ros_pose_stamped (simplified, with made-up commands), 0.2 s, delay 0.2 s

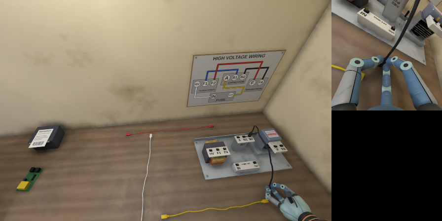R 326 -239 29, 84 16 -52, 18 -98 0, 2, tips 0 -17 144, 4 2 146, -5 2 147. Base. Head 3 44. Camera 54 214 744, 72 4 -70, 5 -100 0
pose: {position: {x: 0.3255, y: -0.2390, z: 0.0291}, orientation: {x: -0.868, y: -0.079, z: -0.488, w: 0.045}}
gripper: {position: 0.0018}
thumb: {thumb_x: 0.0000, thumb_y: -0.0167, thumb_z: 0.1440}
index: {index_x: 0.0043, index_y: 0.0021, index_z: 0.1461}
middle: {middle_x: -0.0049, middle_y: 0.0018, middle_z: 0.1465}
base: {forward: 0.0000, left: 0.0000, turn_left: 0.000}
head: {pan: 0.053, tilt: 0.769}

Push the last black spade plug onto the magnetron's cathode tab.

pose: {position: {x: 0.3251, y: -0.2384, z: 0.0264}, orientation: {x: -0.868, y: -0.080, z: -0.488, w: 0.045}}
gripper: {position: 0.0469}
thumb: {thumb_x: 0.0000, thumb_y: 0.0077, thumb_z: 0.1270}
index: {index_x: -0.0316, index_y: -0.0182, index_z: 0.1057}
middle: {middle_x: 0.0315, middle_y: -0.0184, middle_z: 0.1051}
base: {forward: 0.0001, left: 0.0002, turn_left: 0.000}
head: {pan: 0.055, tilt: 0.771}
